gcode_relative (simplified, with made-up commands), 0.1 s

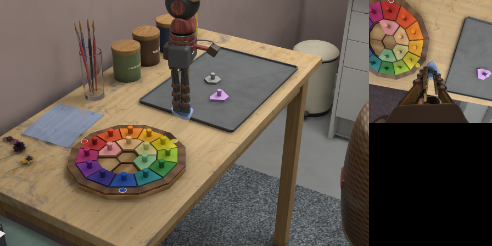R 625 -52 958, 0 -1 -100, -8 -100 1, 12. Base. Camera 339 1233 1721, 18 -83 -53, -98 -21 0

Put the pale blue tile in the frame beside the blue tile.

G91 G1 X14.2 Y27.5 Z0.0 A0.0 B-0.1 C6.2 S0.5
